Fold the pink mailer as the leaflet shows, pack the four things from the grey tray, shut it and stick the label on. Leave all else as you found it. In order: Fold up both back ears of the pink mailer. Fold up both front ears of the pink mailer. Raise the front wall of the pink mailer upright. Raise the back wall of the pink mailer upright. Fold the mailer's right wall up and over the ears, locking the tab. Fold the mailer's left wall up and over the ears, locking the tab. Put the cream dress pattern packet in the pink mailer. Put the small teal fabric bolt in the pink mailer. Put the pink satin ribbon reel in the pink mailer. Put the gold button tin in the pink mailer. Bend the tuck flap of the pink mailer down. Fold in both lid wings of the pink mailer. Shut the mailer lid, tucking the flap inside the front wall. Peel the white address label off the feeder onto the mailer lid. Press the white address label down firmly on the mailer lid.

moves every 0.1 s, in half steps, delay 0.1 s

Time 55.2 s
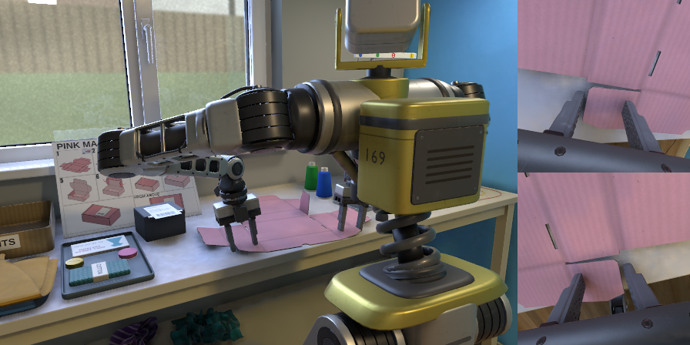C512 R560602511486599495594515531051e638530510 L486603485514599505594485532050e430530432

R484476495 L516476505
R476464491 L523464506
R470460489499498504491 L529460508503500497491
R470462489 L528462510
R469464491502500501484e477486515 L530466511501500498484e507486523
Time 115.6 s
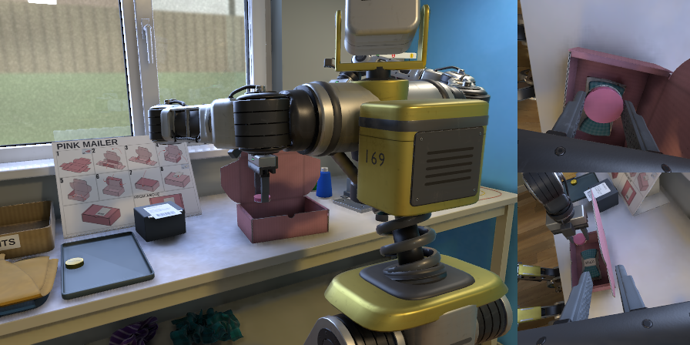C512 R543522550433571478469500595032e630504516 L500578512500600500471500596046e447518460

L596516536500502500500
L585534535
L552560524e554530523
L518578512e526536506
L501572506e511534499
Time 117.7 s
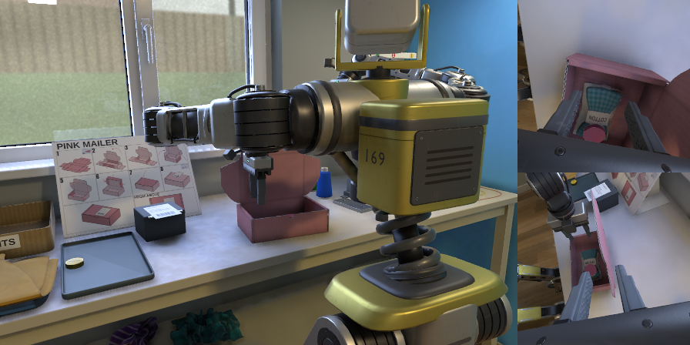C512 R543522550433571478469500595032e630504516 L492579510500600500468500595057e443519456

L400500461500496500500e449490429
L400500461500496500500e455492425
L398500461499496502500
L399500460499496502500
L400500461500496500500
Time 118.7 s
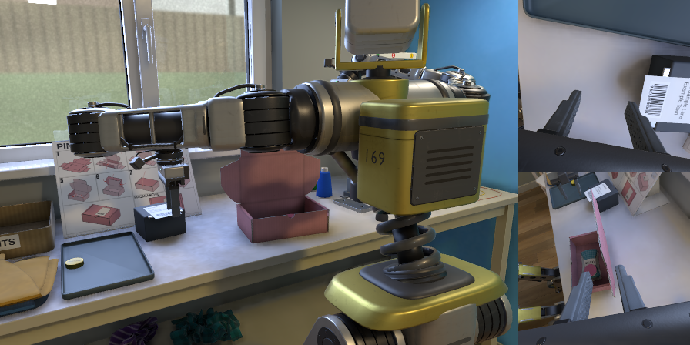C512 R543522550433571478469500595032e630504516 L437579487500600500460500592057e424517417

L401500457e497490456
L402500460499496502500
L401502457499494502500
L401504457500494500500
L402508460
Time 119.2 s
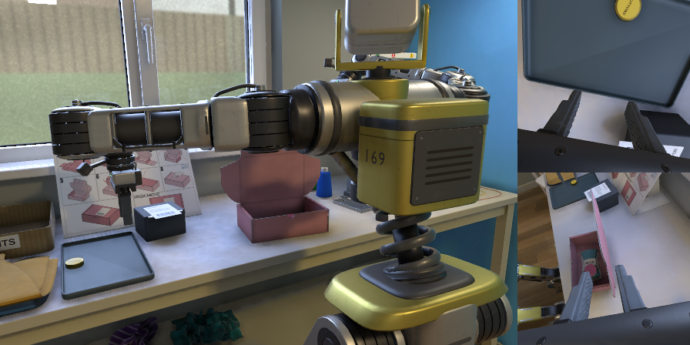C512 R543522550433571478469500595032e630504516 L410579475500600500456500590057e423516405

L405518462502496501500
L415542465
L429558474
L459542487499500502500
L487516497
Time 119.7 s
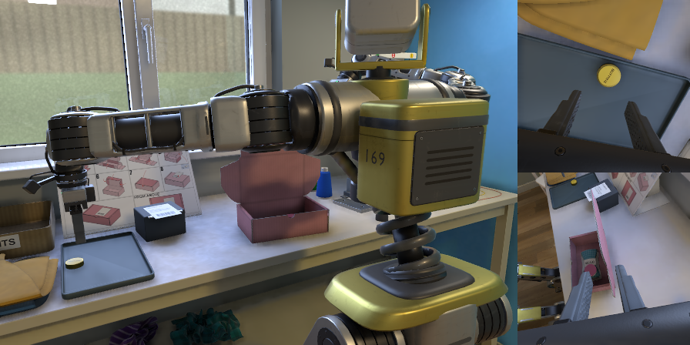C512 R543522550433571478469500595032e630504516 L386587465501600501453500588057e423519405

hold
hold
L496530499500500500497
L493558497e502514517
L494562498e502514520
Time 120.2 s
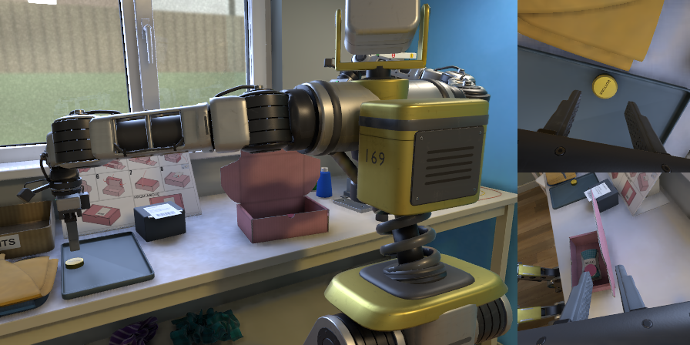C512 R543522550433571478469500595032e630504516 L383592465500600500453500588055e424521407

L497548500
L500526500
L500508500
L500500500
L500500500500500500497
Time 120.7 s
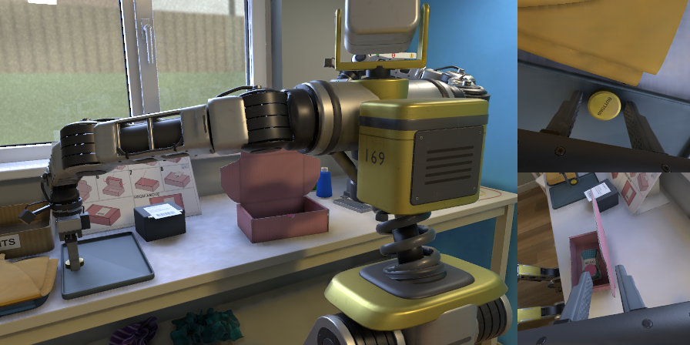C512 R543522550433571478469500595032e630504516 L383602465500600500453500588054e424523411

L500500500500500500496
hold
L500500500500500500497
hold
L500500500500500500497
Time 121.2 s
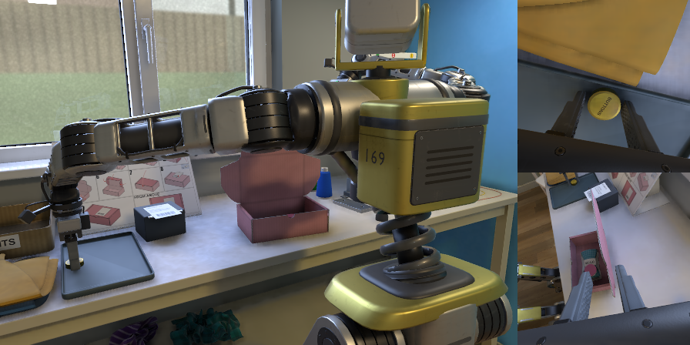C512 R543522550433571478469500595032e630504516 L383602465500600500453500588047e424524411

hold
L500500500500500500497
hold
L500500500500500500497
hold
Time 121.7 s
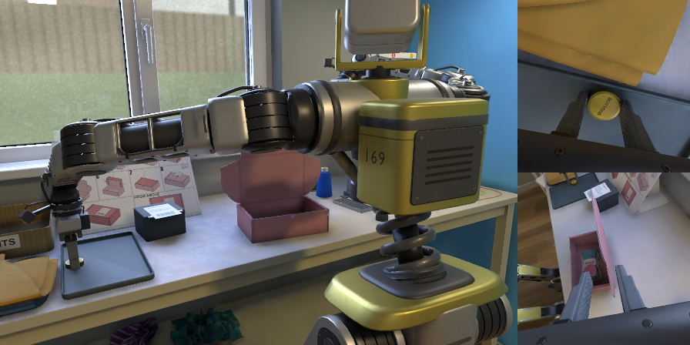C512 R543522550433571478469500595032e630504516 L383602465500600500453500588041e424524411

hold
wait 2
L500470500
L500440500
L502418501
L509412505
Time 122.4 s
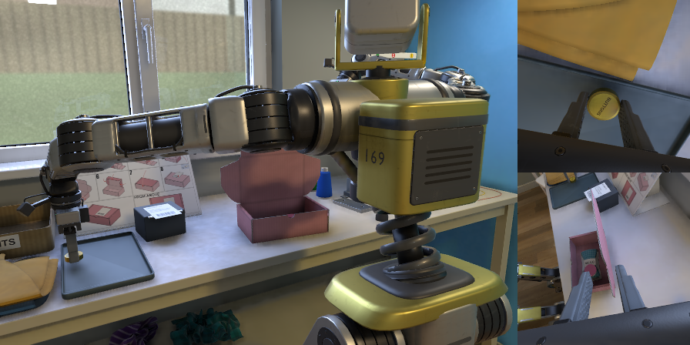C512 R543522550433571478469500595032e630504516 L383596465500600500453500588039e424521409

L534422515500502500500
L564442526
L583470533500504500500
L591490540
L594500539498504499500e499498514
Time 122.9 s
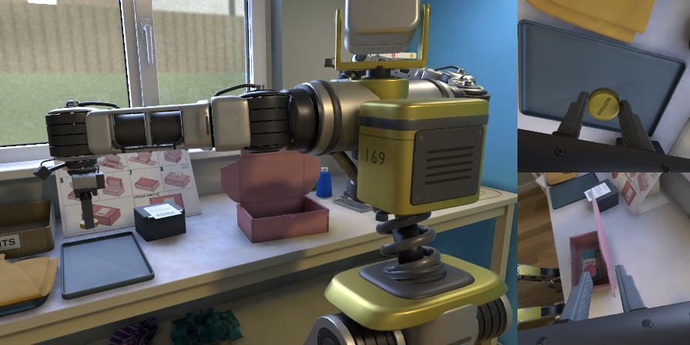C512 R543522550433571478469500595032e630504516 L395578470500600501455499589039e423516403

L596502541498504499500e499494520
L596500541500504500500
L597500539500504500500
L597500539501504498500
L594500539500504497500
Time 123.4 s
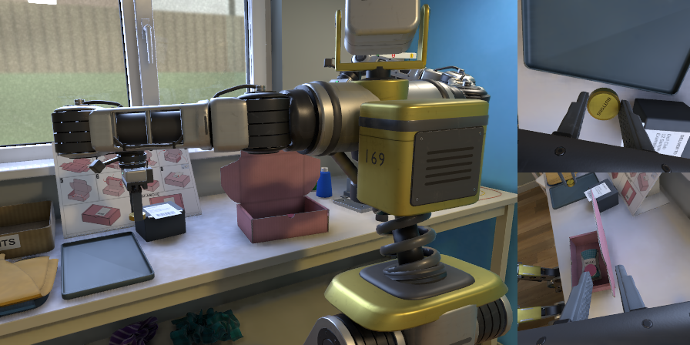C512 R543522550433571478469500595032e630504516 L421578481499600500458500591039e423516409

L593500541498504499500
L596500541500504500500
L596500541500504500500e512498558
L595500538501504498500e517496565
L595500538501506498500
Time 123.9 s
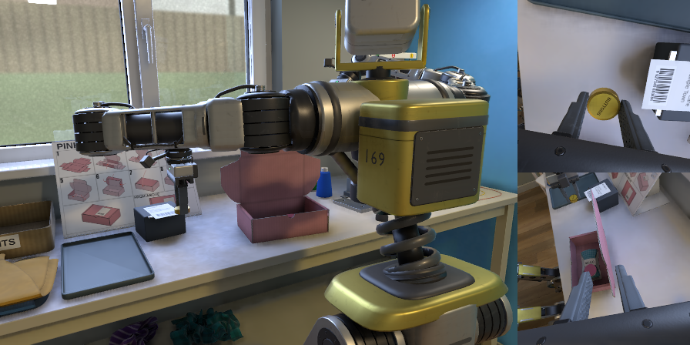C512 R543522550433571478469500595032e630504516 L447578492500600500461500592039e426517424

L595500538500506500500
L595498538500506500500
L595498538500506500500
L595498538500506500500e544498573
L595498538501504498500
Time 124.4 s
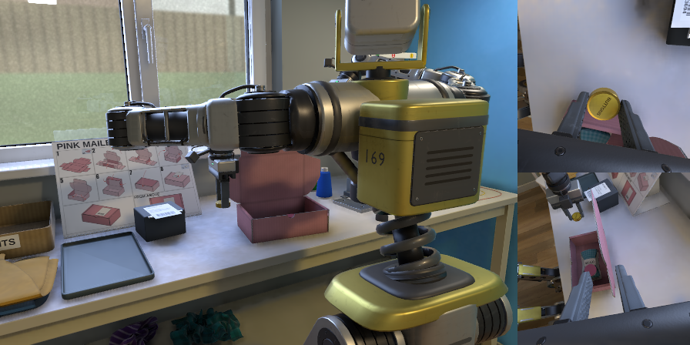C512 R543522550433571478469500595032e630504516 L473578502500600500466500594039e433518443

L595498538501504498500
L595502535500506500500
L588520534500506500500
L575540532501504498500
L544562522501504498500e538530526
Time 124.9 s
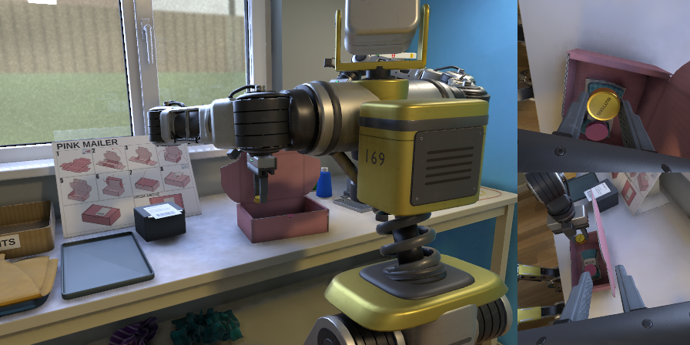C512 R543522550433571478469500595032e630504516 L499580513500600500471500596039e449520461

L514574511e521528512
L500566503e509528502
L497548500500500500514
L500524500
L500508500
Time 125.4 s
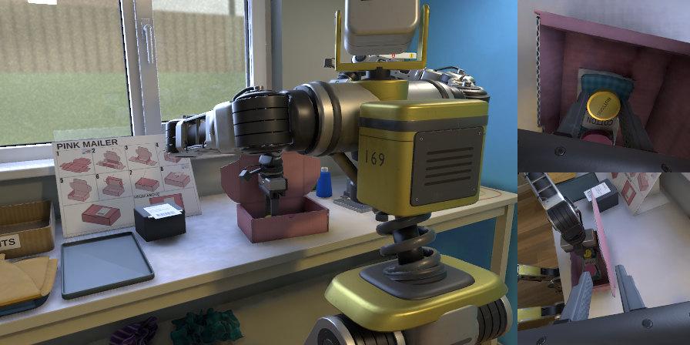C512 R543522550433571478469500595032e630504516 L505596516500600500473500596049e455528465

hold
hold
hold
R478526492 L500460500
R453550485 L498424496502504501495
R445558482 L492426481505524504500
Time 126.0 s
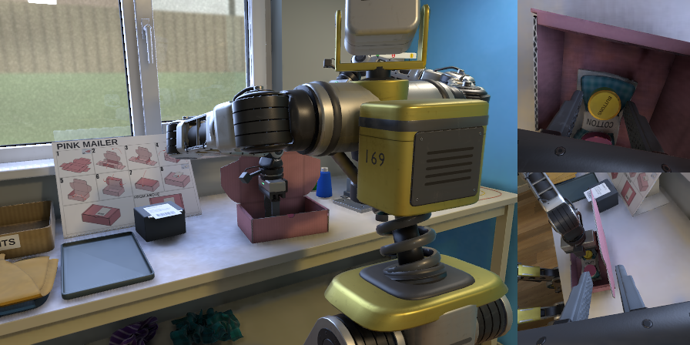C512 R541524550433571478469500595032e630505516 L505594516500600500473500596053e455527465

R450552483500500500497 L485450465508546506495
R456548485 L479470455508558509500e463470473
R457544486e482506506 L479484453508564509495
R460542489e478506508 L480492451508566509500
R464536487502500501495 L482498452511562509495
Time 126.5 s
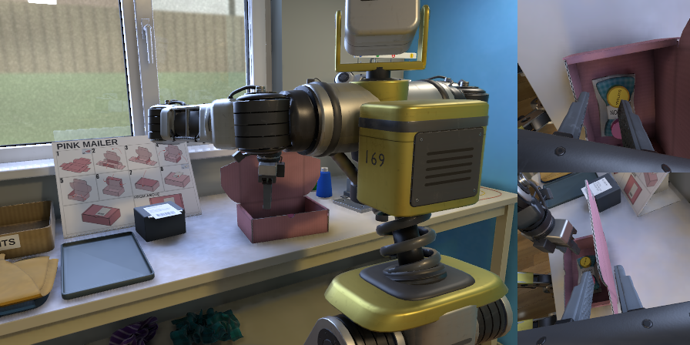C512 R527538545433571477469501595029e624509519 L501581506495600508515493599038e446518459

R481524492 L487512462508550506500
R493508499500500500495 L488526473503536505495
L493536487502518504500
R500500500500500500495 L498536496502504501495
L503524500
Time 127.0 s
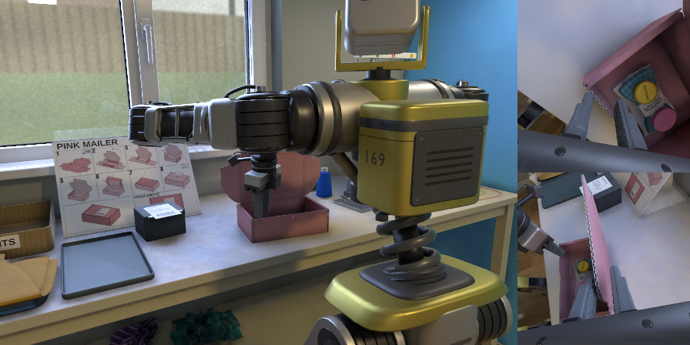C512 R522543544433571478469500595019e621511520 L497585498494598517553489584028e439519452

R502498501500500500496 L503514500498500499495
hold
R499500502500500500497 L500514500498500499495
R500500500504500501500
R502502491523500506497 L500514500498498499496
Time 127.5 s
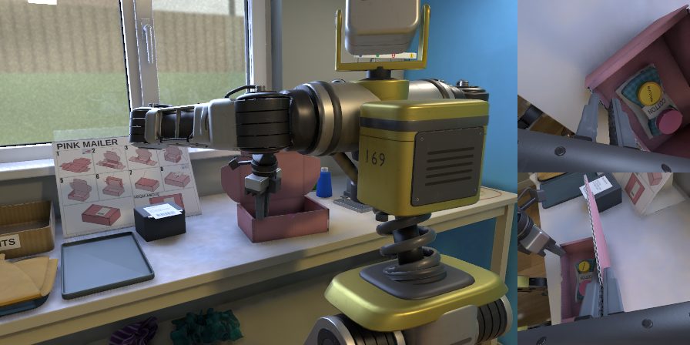C512 R523543544433571478469500595003e621511520 L497587497494598517554489584014e440520452

R507506482544500512500
R509510479562502519500 L500514500498498499497
R508512481572502522504e570496467
R507514485568500521500e554496471 L500514500498500499497
R505514491556500517500e537506479
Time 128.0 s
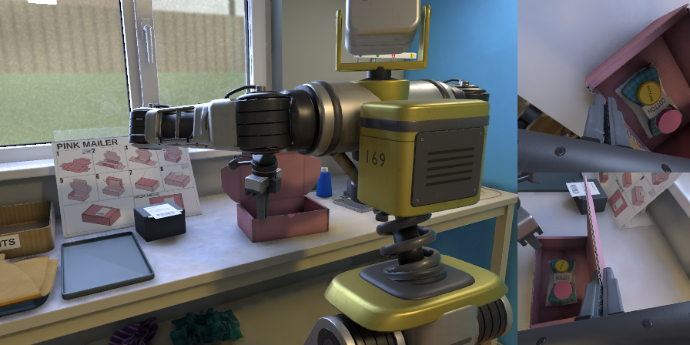C512 R524544539423563508472455585002e635511514 L497587498494598517553488584003e439520452

R503514493549500516500e529528483 Le500504500
R502516494549500516500e525558482 L498514499497498500500e502508501
R501516496549498516500e519580479 Le503504503
R501516496549498516500e516588474
R500518497549498516500
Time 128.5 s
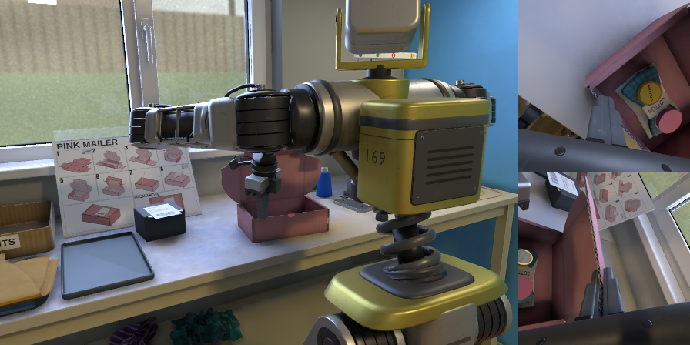C512 R525546536415539535483416552002e644522508 L497587498495598517554488584000e440520452

R498518499550498517500
R497518500550498517500
R497516503550500517500
R497516503550500517500
R496514505552502518500
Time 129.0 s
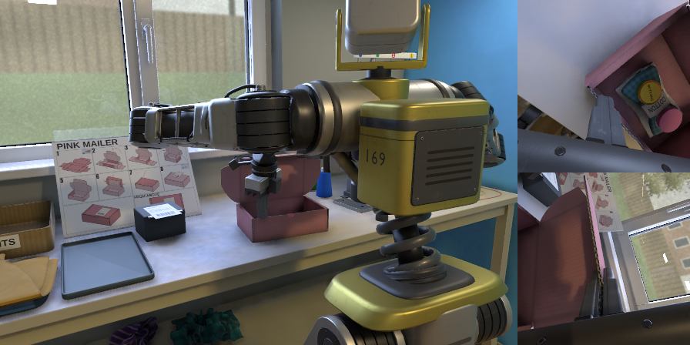C512 R525550534410505544498400507002e646546497 L497587498495598517553488584000e440519452

R496514505550504517500
R500516510546506516500e402646357
R500520513544506515500e382616369
R503518512544506515500e385576403
R501514511540506514500e402544440
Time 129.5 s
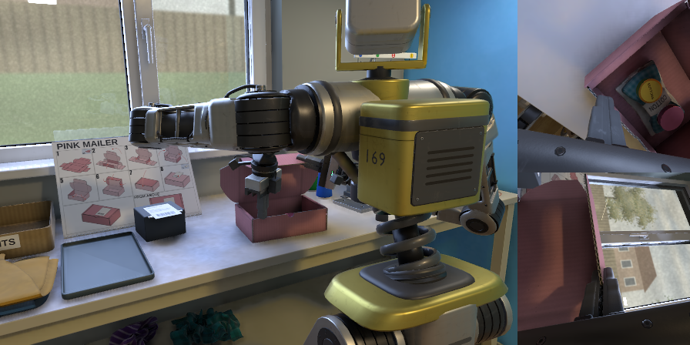C512 R525553535411473538513408464002e628580468 L497587498495598517553488584000e440520452

R500510510528506510500
R499502507498504499500
R502496504468504489500
R500492500456502485500
R498490499454500484500
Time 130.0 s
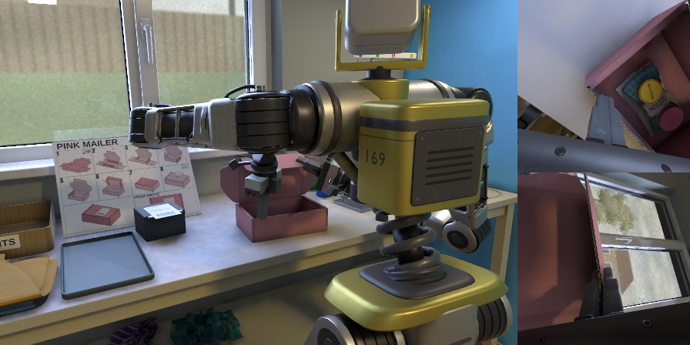C512 R525554536413466536516412456002e620584463 L497587498495598517554488584000e440520452

R498486496454498484500
R500486500453500482500e583358633
R502488507450502483500e546370603
R501490506448500482500e523388577
R501488506450498483500e510398562
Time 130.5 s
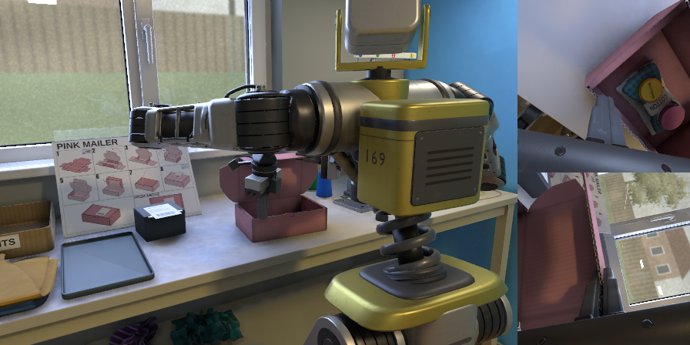C512 R525550536411499545501400499002e644554494 L497587498495598517553488584000e440520452

R499488507450498483500
R498490509448498484500
R499492507459500490526 L498504499
R501498506480500497500 L498490499
R511494499492498501500 L490470502500516500510
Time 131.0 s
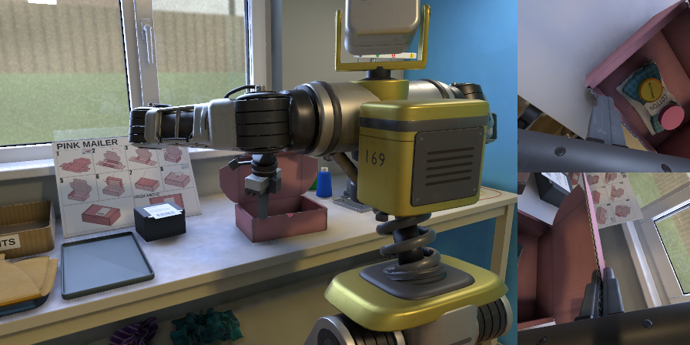C512 R525547537414533539485411543008e644529507 L497587497495598517553488584000e440520452

R526482487490498500500 L477450507504546498507
R543470481484500495500 L467442509504568498505
R558460482478500492500 L463442511503574497500
R552472496472502487500e526468477 L463442511503576497504e474470456
R532498515465504480500e500470503 L463444511504576498500
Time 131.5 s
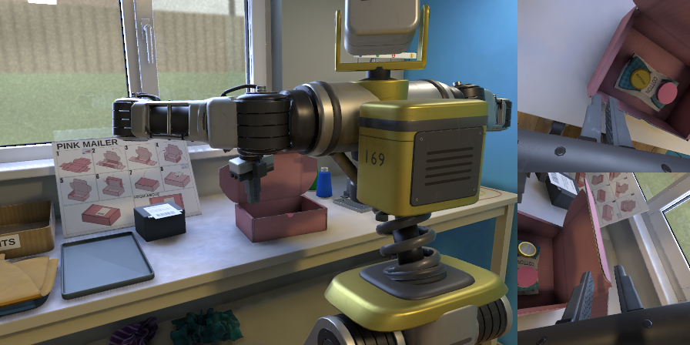C512 R534542535415541533482418555028e652519502 L491574499504598519584486553007e433513443

R514516527461506472500 L463444511504576498503
R511518532461508469500 L463444511504576498500
R512520530458508469500 L464446512504576498504
R513520531458508469500 L466450517507576498500
R513520531461508469500 L464456525510576498504
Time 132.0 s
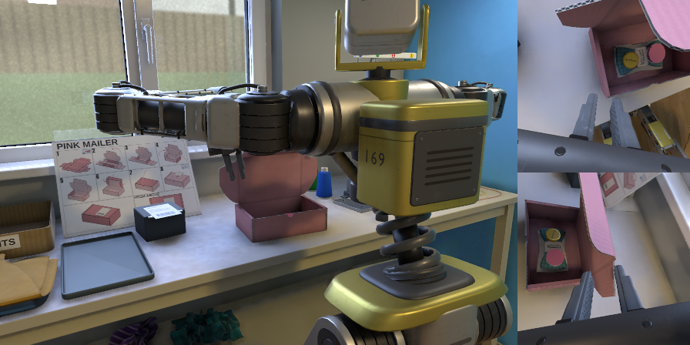C512 R540544541431570518470449580028e646514507 L481559502519597514597483485018e429509435

R513520531461508469500 L466466537515574497500e506498512
R515522532461510469500 L469478552521572496504e511500524
R515522532461510469500 L472490564525572494500e517508537
R511516524470506476500 L472498573528572494504
R504506511486502489500 L474502577531570494500
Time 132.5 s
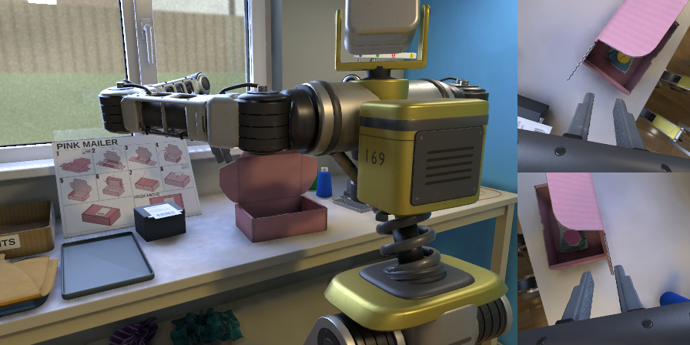C512 R544549550455589492468492594028e629510517 L472550514532594512564488424026e432509440

L481502559524552496500
L492500527511526499500
L498500506
hold
hold
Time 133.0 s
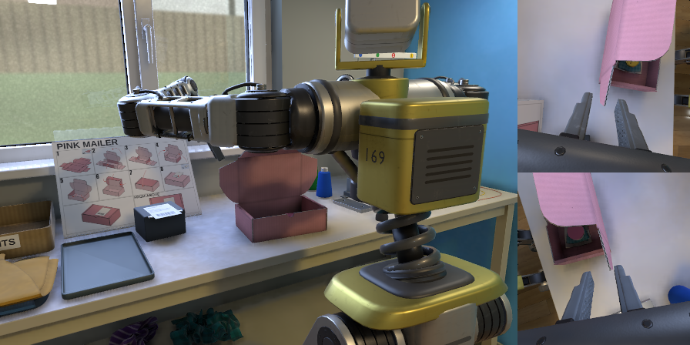C512 R545550551460591487468500595028e626510518 L468550526540591513531500405030e437512448

R485520503506496502500 L505520497506492502500
R471540505510494503500 L511538493510488503497
R470546502 L514544498509490502500
R478540498502498501495 L516540505503496500495
R488526498 L513528506500500500500
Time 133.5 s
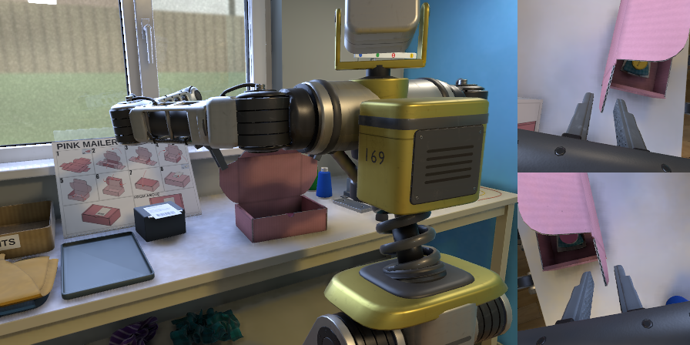C512 R539558551459591490466495594028e623513519 L470558525538590520537505407022e434515444

R494512501500500500495 L505514504500500500495
R498504499 L502504501500500500500
R498502499500500500496 L500500500500500500496
R500500500
R500500500500500500496 L500500500500500500496
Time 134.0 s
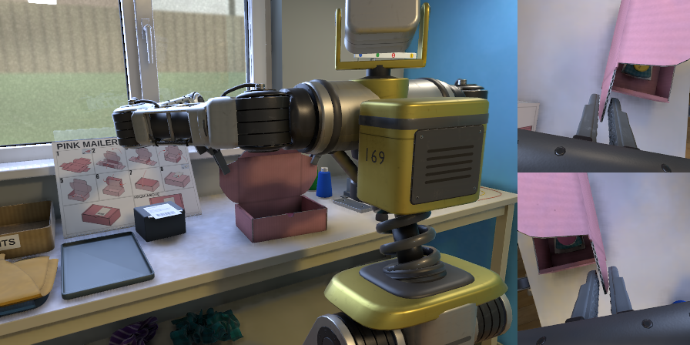C512 R538561551459591489466495594014e622514519 L472560526538590520537505407013e435517445

L500500500
R500500500500500500497 L500500500500500500497
hold
R500500500500500500497 L500500500500500500497
Le498490499
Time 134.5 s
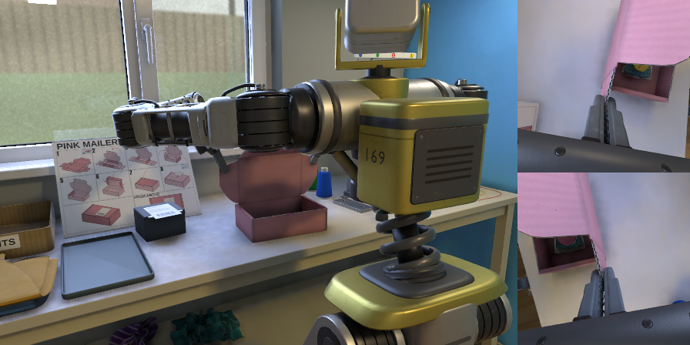C512 R538561551459591489466495594002e622514519 L472560526538590520537505407002e435517445

Re503494500
hold
hold
R500500500500500500504 L500500500500500500504
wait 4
R502500494502518501500 L502500494500482500500
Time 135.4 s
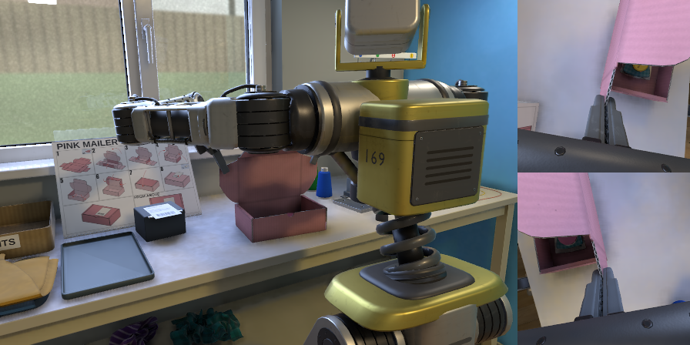C512 R538561551459591489465495594002e622514519 L472560526538590520537505407001e435516445

R503502487500540503500 L506502489501462498500
R502502478500560503500 L512504482503442500500
R501504473499574504500 L518504478503426497500
R498504470499580504500 L522504479503420497500
R494504469499580504500 L523504480504420495500
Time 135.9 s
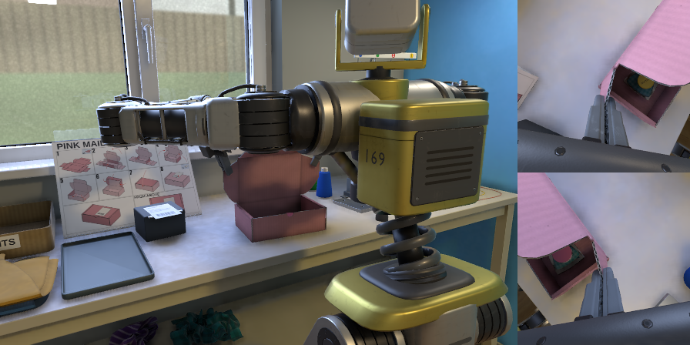C512 R539561546456589512514494599002e630513516 L474561522525589538576506436001e430515437

R490504471501578506500 L525504484504422495500
R487504472499578507500e469492513 L527506488505422494500
R484506475501580508500e451492520 L529506493507420495500
R480506477502582510500e434500524 L531506494508420493500
R479506481501576511500e428506522 L530506498509426492500
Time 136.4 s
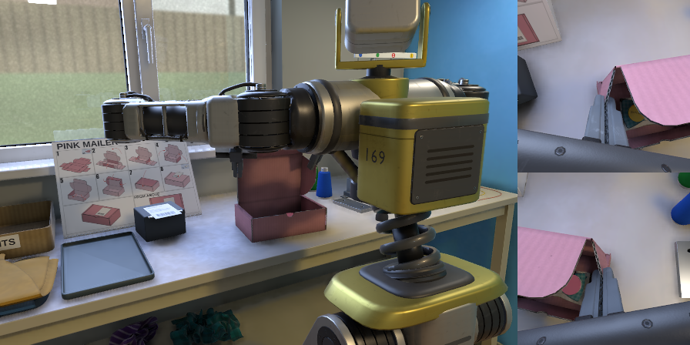C512 R536562539470585543579496562002e626511518 L481562518494585552600504506001e431514439

R480506484503566512500e427510518 L526508500509434495500
R492514478517544514500e450514511 L522516489521456499500
R504524470533520516500 L517526475535480508500
R510532465542504515500 L515532466542496515500
R511534468542500515500 L513536467540500517500
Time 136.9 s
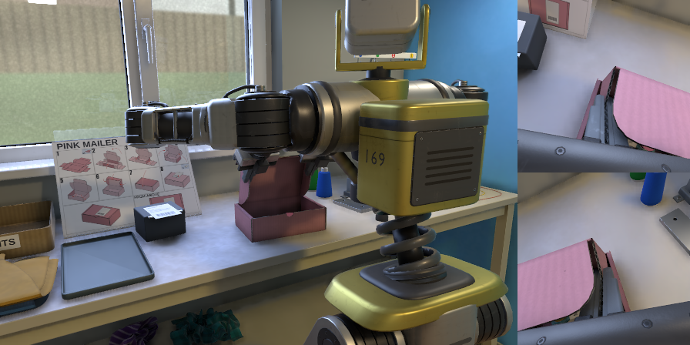C512 R534565532480571568597504524002e611514522 L487565515470571564589496546001e438519450

R510538472542500515500 L513540472543500517500e513550506
R508540473542500515500 L511542473543500517500e520552511
R507544475542500515500 L509544476543500517500e527558511
R506544479543500514500 L508544481540500517500e529570503
R507530488532492502500e490550487 L503532487526506518500e513554487
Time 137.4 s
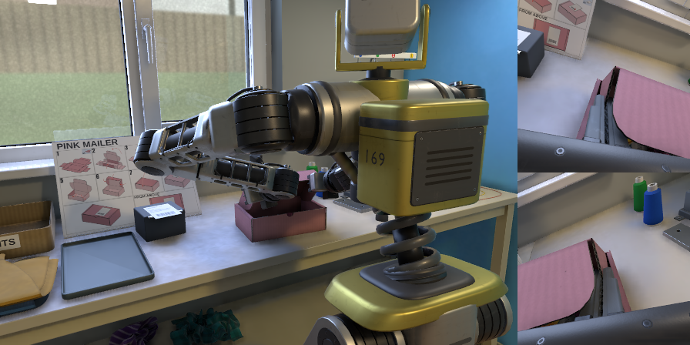C512 R537575525472533590596509527002e604529521 L490575507462533586590491543001e442533451

R508514496518484487514e523522493 L496516492505514519500e492524475
R506504499507486485500e524502499 L497506497496512515500e488504480
hold
R509496482e513518493 L498504499
R521490458e523540485
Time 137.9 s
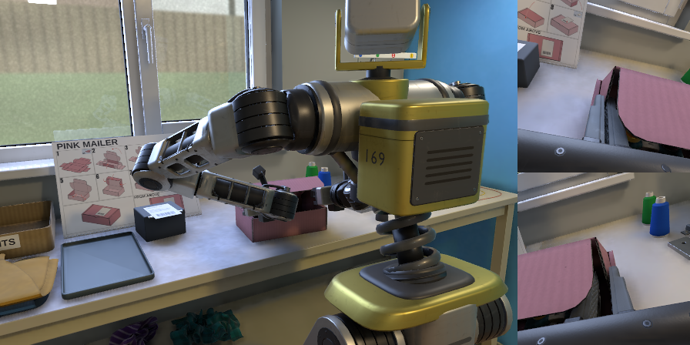C512 R538578524465523591593500536016e605535519 L490578506465523591593498536001e442540447

R544490477500488500500e574510485
R569496517500474500503
R557498538495462496500
R523496539491452492500
R501494537488448490500e606402457
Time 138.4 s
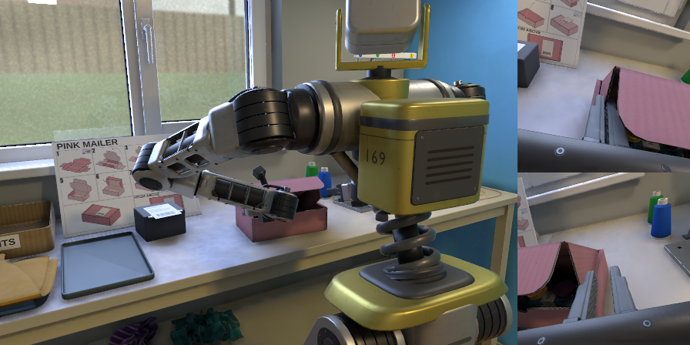C512 R550576524447527580583500555019e629529515 L490578506465523591593499536001e442540447

R498496532487448487507e584418452
R495496522484452482500
R496496515483456476500
R496494512483458473500e522456476
R495492509485462477512e511464486
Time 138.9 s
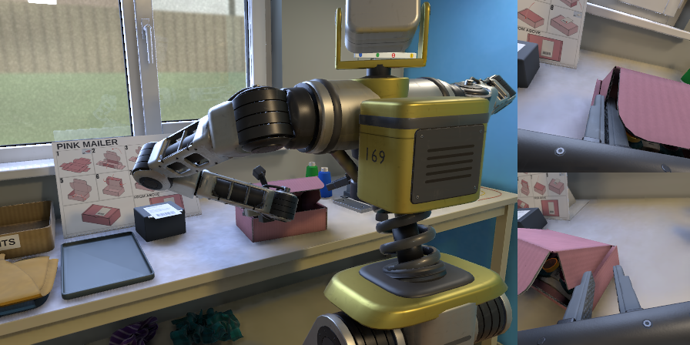C512 R550574531424546546551498586026e649508504 L490578506465523591593499536001e442539447

R495490503490472484500e494474498
R494494501496484486500e495478503
R496496499497488488500
R497496500497490488500
R498496499497490488500
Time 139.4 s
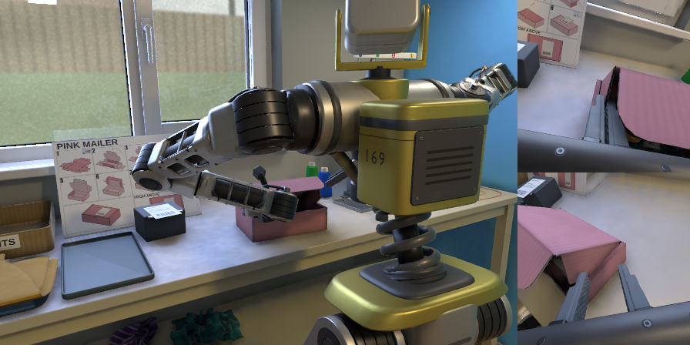C512 R548572532425560527533498594038e649501503 L490578506465523591593499536001e442540447

R498498499497488488500e492490504
R498498499497488488500e488490506
R498498499497488488500e484484507
R498494499497488488500e485480506
R498496499497490488500
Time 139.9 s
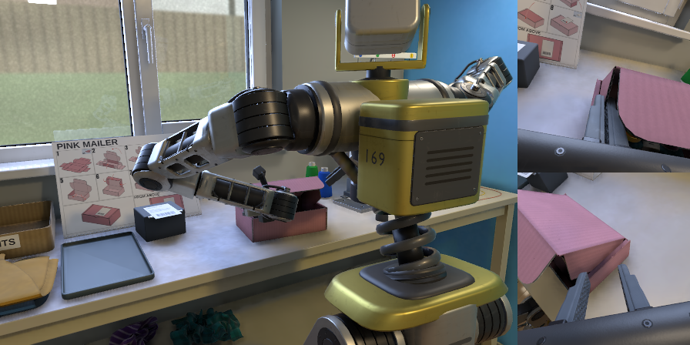C512 R548571532430569518522498597038e646497504 L490578506465523591593499536001e442540447

R498494496499482479516
R497484488502464456500e463486521
R495474478504450437520e445490533
R490472471507448431500e419476540
R479476468505454433508
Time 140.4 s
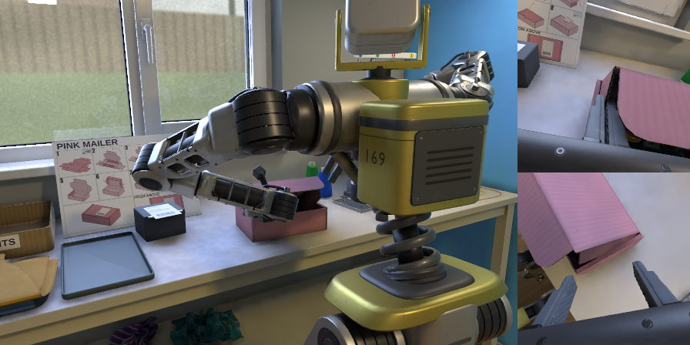C512 R547567529458591502490493599074e638492509 L490578506465523591593499536001e442540447

R457486468501464434500
R432496466498476445500
R410502462497488469500
R399502460e382498497
R396500460e396500489
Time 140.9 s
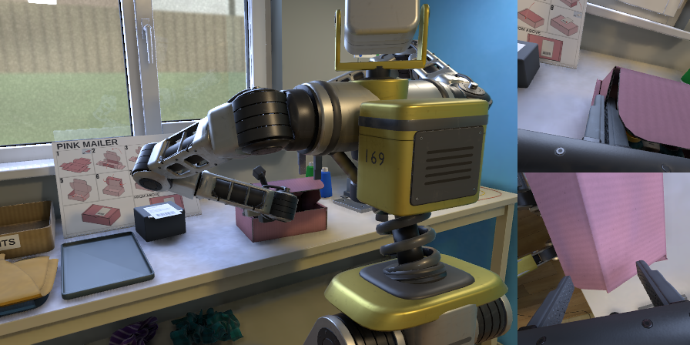C512 R530564519502600496465504593082e599484516 L490578506465523591593499536001e442540447

R398502461502500501500e404508485
R409508466e413516484
R429510474e433516485
R462506487
hold
